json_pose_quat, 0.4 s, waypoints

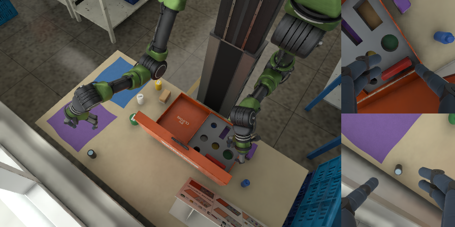R 617 -315 1029, 6 -4 -100, -67 74 -7, 66, tips 0 -42 145, 12 41 146, -12 41 146. L 291 272 951, 0 0 -100, 65 76 0, 55, tips 0 37 146, 12 -35 146, -12 -35 147. Base. Camera 732 235 1964, -37 -27 -89, -60 80 1
{"right": {"position": [0.617, -0.315, 1.029], "rotation": [0.022, -0.358, 0.933, -0.029], "gripper": 0.066, "thumb": [0.000, -0.042, 0.145], "index": [0.012, 0.041, 0.146], "middle": [-0.012, 0.041, 0.146]}, "left": {"position": [0.291, 0.272, 0.951], "rotation": [0.000, 0.345, 0.939, -0.001], "gripper": 0.055, "thumb": [0.000, 0.037, 0.146], "index": [0.012, -0.035, 0.146], "middle": [-0.012, -0.035, 0.147]}, "base": [0.000, 0.000, 0.000]}

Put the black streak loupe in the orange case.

{"right": {"position": [0.673, -0.290, 0.909], "rotation": [0.002, -0.408, 0.913, 0.000], "gripper": 0.063, "thumb": [0.000, -0.039, 0.145], "index": [0.012, 0.039, 0.146], "middle": [-0.012, 0.039, 0.146]}, "left": {"position": [0.290, 0.271, 0.951], "index": [0.012, -0.035, 0.147], "middle": [-0.012, -0.036, 0.147]}}
